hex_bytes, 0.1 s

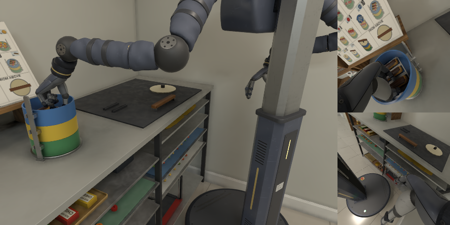R 458 374 1129, 15 92 -36, -97 21 12, 96, tips 15 -12 123, 21 106 124, 4 106 125, -13 107 122, -28 104 102. L -367 308 753, 12 99 -2, 98 -12 -17, 10, tips 15 -29 125, 15 -63 125, 7 -44 67, -10 -41 59, -21 -40 54. Base. Camera 1253, 0 39 92, 100 0 0

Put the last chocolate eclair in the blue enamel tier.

800800800800800800000800800800800800800800800800800800800800800800800800800800800800E1580181E8008017E1801800800800800800800800800800800800800
